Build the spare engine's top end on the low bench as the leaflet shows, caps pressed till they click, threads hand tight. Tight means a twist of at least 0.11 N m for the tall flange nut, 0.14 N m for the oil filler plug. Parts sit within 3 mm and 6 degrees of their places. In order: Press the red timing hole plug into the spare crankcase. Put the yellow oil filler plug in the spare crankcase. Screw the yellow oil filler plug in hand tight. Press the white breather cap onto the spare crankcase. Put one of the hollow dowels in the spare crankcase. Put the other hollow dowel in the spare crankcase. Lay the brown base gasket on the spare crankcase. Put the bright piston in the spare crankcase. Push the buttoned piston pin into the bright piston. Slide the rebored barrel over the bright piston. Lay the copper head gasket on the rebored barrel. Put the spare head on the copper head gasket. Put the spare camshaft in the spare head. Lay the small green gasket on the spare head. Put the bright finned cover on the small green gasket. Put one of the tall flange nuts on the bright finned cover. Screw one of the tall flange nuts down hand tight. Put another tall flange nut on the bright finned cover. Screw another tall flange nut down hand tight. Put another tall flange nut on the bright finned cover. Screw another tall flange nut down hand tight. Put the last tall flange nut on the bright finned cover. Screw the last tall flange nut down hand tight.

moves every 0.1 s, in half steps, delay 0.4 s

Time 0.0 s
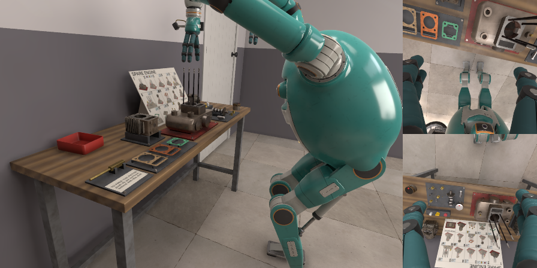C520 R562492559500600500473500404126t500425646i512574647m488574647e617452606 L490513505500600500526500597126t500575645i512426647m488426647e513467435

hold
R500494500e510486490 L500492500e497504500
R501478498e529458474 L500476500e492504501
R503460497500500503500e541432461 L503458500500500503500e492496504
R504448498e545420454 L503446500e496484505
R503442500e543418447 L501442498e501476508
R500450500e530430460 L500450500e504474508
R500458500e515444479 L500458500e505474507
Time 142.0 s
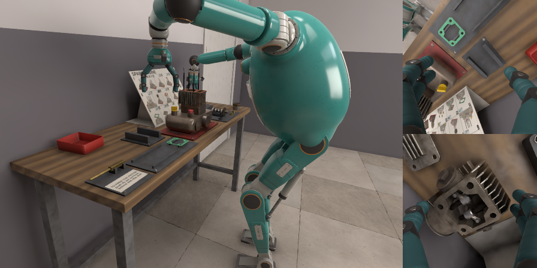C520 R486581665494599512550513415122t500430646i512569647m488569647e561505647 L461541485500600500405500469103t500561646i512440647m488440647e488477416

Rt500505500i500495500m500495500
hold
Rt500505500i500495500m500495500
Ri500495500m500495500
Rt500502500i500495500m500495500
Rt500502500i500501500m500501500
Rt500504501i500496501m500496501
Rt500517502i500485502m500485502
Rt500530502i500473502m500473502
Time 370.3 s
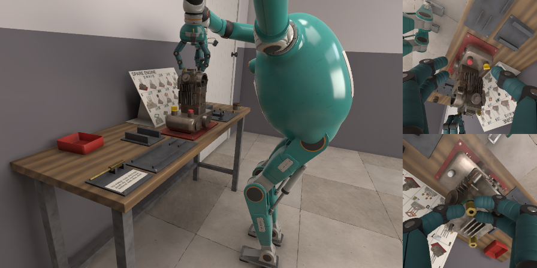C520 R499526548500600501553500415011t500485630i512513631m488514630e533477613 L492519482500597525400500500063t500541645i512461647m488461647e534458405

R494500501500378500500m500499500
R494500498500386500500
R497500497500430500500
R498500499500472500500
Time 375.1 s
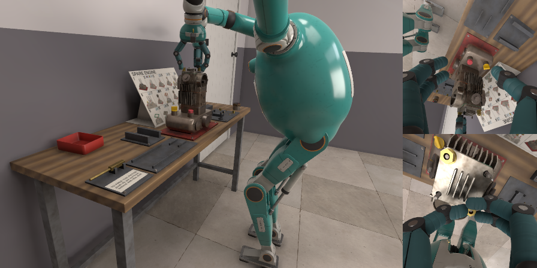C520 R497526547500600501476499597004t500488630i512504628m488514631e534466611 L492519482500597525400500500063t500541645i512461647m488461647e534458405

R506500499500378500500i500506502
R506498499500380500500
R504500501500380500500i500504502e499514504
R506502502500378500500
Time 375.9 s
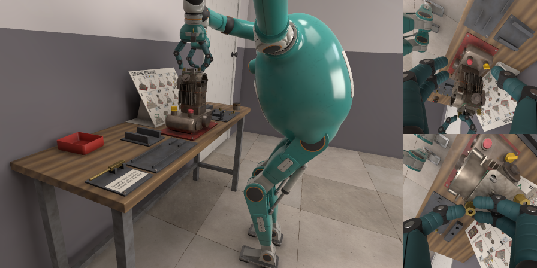C520 R498526546500600501406501467011t500485629i512513630m488513631e533471611 L492519482500597525400500500063t500541645i512461647m488461647e534459405

R501502506500378500500e499512504
R499500507500380500500
R498500506500380500500
R496500505500378500500e498508499
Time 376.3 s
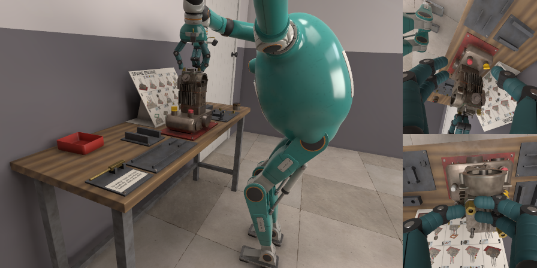C520 R499526547500600501467501406011t500485629i512513630m488513631e533474612 L492519482500597525400500500063t500541645i512461647m488461647e534458405

R496500505500378500500
R495500503500380500500
R494502501500380500500
R494500501502380501500e498502496
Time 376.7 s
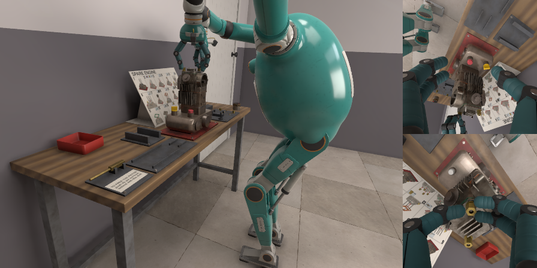C520 R499526548500600501553500415011t500485629i512513630m488514631e533477613 L492519482500597525400500500063t500541645i512461647m488461647e534459405

R494500498502380501500
R494500498500388500500
R497502497498428499500
R500500500500472500500
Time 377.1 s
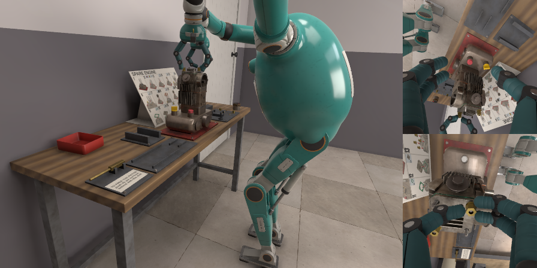C520 R498526548500600501599500488011t500485629i512513630m488514631e533479613 L492519482500597525400500500063t500541645i512461647m488461647e534458405

hold
hold
R499500502500504500500t500504501i500496500m500496500
R499500502500508500500t500505500i500495500m500495500
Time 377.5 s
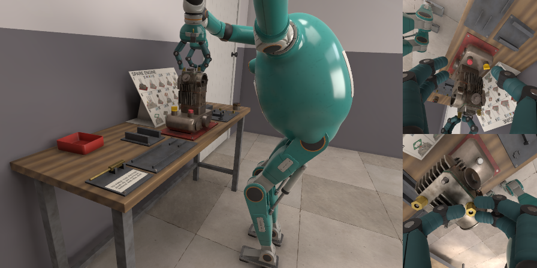C520 R497526548500600501586499550011t500485629i512513630m488514631e532480612 L492519482500597525400500500063t500541645i512461647m488461647e534458405

R500500500500514500500t500505500i500495500m500495500
R500500500499524502500t500499500i500495500m500500499
R503502500500560500500i500495500e502492504
R504502501500600500500t500501498i500500499m500497498
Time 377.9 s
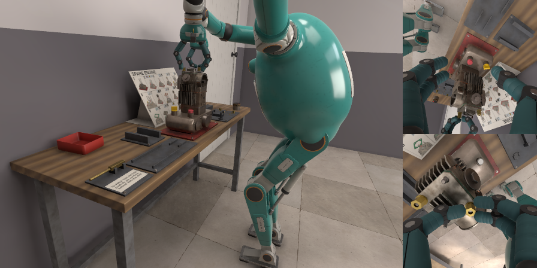C520 R497526548500600501587499550008t500487629i512512631m488512631e532480612 L492519482500597525400500500063t500541645i512461647m488461647e534458405

R506500499500618500500t500504498i500499499m500495499
R506500499500622500500m500495498
R504500498500620500500i500499499m500494497e503488503
R504502498500620500500t500505498i500499499m500493497
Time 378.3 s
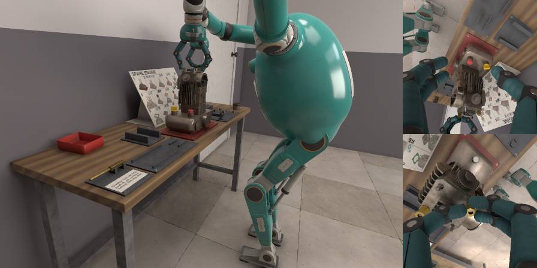C520 R498526548500600501600500508005t500487629i512506631m488513631e532479613 L492519482500597525400500500063t500541645i512461647m488461647e534459405

R503502497500622500500t500505497i500499499
R504502495500622500500t500506497i500499499m500492496
R502502494500622500500e501486498
R499502494498620499500t500507496i500498499m500491495
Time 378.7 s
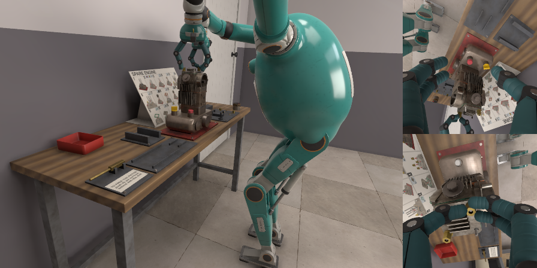C520 R499525548500600501569501428005t500488630i512506629m488513632e533477613 L492519482500597525400500500063t500541645i512461647m488461647e534459405

R499500494498622499500
R497500495500622500500
R497502495500620500500e501484493
R495500496500622500500
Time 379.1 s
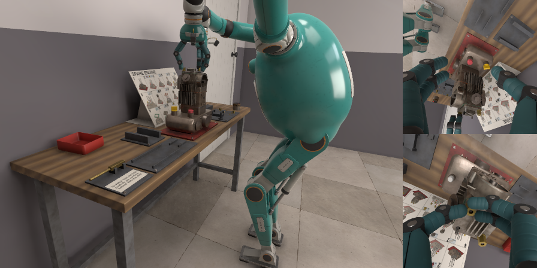C520 R499526547500600501498501400004t500488630i512505629m488514632e533475613 L492519482500597525400500500063t500541645i512461647m488461647e534459405

R494500498500622500500
R494500498500620500500
R493500499500620500500e503482497
R492500501500622500500
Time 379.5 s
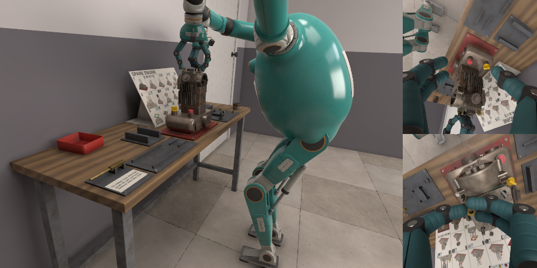C520 R499526546500600501414501448003t500488630i512504628m488514632e533472612 L492519482500597525400500500063t500541645i512461647m488461647e534458405

R493500502500622500500
R493500505500620500500
R493500505500620500500e504480498
R495500506502620501500e506478499
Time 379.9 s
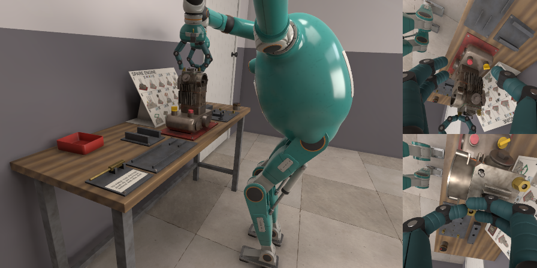C520 R498526546501600501403500524003t500488630i512504628m488514632e533470611 L492519482500597525400500500063t500541645i512461647m488461647e534458405

R497500507502622501500e507480503
R498500506500614500500e506484502
R499500504500572500500
R500500503500526500500
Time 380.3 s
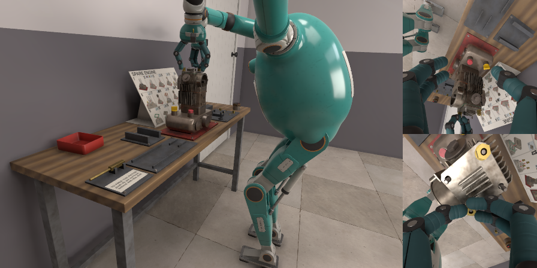C520 R497526546501600501457500590003t500488630i512504628m488514632e534467611 L492519482500597525400500500063t500541645i512461647m488461647e534458405

hold
R499500502500500500500
R499500502500498500500t500504497m500492496
R500500500500488500500t500502499m500497499
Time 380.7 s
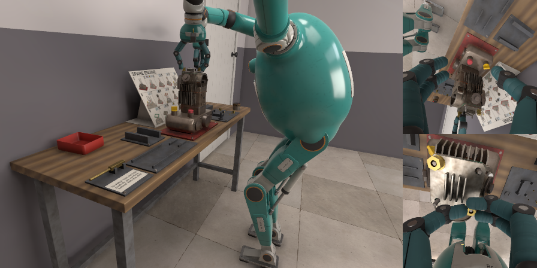C520 R496526547500600501521499598003t500488630i512504628m488514632e535464611 L492519482500597525400500500063t500541645i512461647m488461647e534458405

R500500500500472500500t500499500i500501500m500501500
R501500498500434500500t500498500i500502500m500503500
R501500496500398500500t500496500i500504500m500504500e497510500
R502500494500382500500t500497500m500503500
R505500494500380500500i500503500m500499500
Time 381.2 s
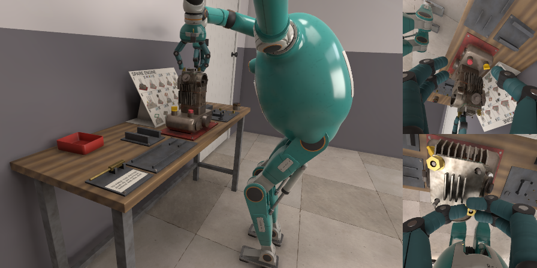C520 R496526547500600501518499598003t500488630i512504628m488513632e535464611 L492519482500597525400500500063t500541645i512461647m488461647e534458405

R505500497500380500500i500505502
R505500497500378500500t500501499i500505502m500498499e497514500
R504500498500378500500i500505502
R506500499500380500500m500499499
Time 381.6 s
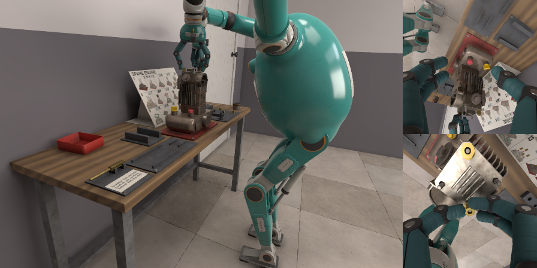C520 R497526547500600501455499589010t500485630i512507628m488516632e534466611 L492519482500597525400500500063t500541645i512461647m488461647e534459405

R506502502500378500500e497514503
R506500502500378500500
R505500504500380500500
R505500504500380500500e499512504
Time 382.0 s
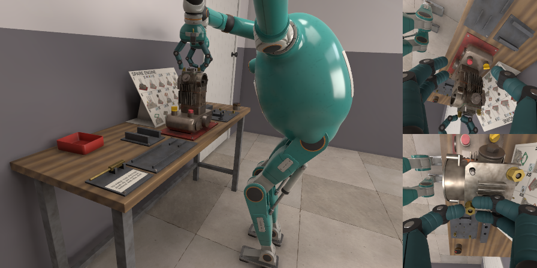C520 R498525546500600501402500522011t500485629i512512630m488515631e533470611 L491519482500597525400500500063t500541645i512461647m488461647e534458405

R503500505500380500500
R501500506500378500500
R499500507500378500500e500508503
R498500506500380500500
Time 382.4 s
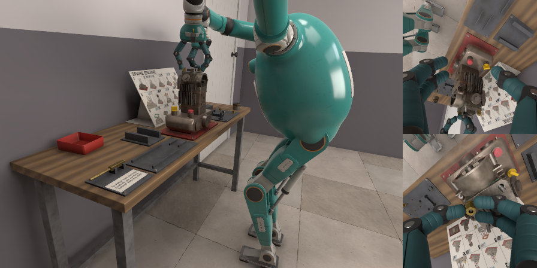C520 R499525546500600501429501429011t500485629i512513630m488514631e533474612 L492519482500597525400500500063t500541645i512461647m488461647e534459405

R496500505500380500500
R497502503500380500500
R496500505502378501500e498504499
R495500503502378501500
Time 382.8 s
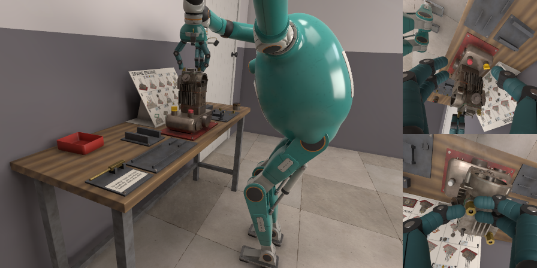C520 R499526547500600501500501400011t500485629i512513630m488514631e533476613 L492519482500597525400500500063t500541645i512461647m488461647e534459405

R493500502500378500500
R494500501500378500500
R494500498500380500500e498504496
R495500496500388500500
